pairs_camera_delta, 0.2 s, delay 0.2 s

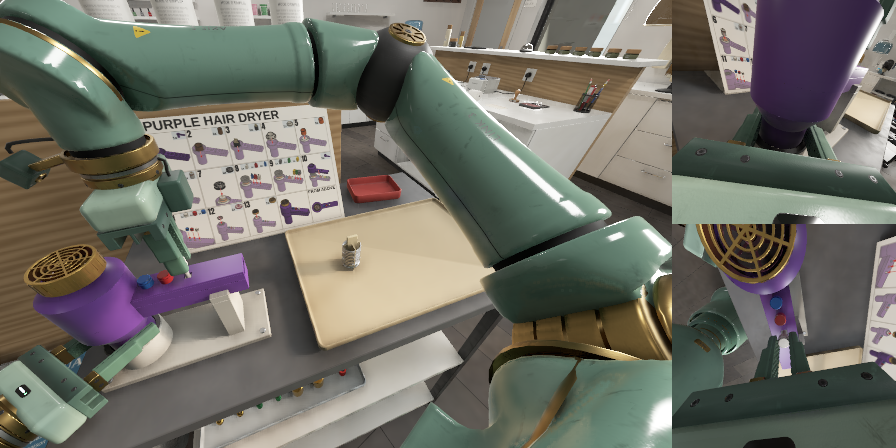R -207 46 315, 1 79 62, -35 -58 74, 15. L -302 151 360, 41 -50 76, 91 26 -32, 53. Base. Head -42 39. Camera 409, 0 -78 -62

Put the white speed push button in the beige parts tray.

R: position x=+0 y=-5 z=-3 rotation rx=+0.0 ry=+0.1 rz=+0.0 grip=-7 | L: position x=+0 y=+2 z=+1 rotation rx=-0.3 ry=+0.2 rz=+0.3 grip=-9 | base forward=+0 left=+0 turn_left=+0.0 | head pan=+0.1 tilt=+0.0
